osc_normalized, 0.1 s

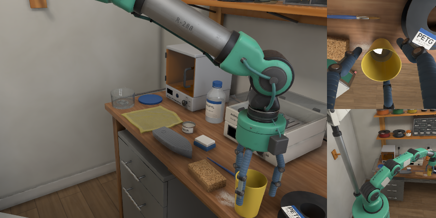R 1026 35 67, 0 0 -100, 100 4 0, 90. Camera 936 -546 526, -20 89 -41, 98 22 1

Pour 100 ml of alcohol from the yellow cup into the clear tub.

[0.000, 0.000, 0.038, 0.000, 0.000, 0.000, -0.68]
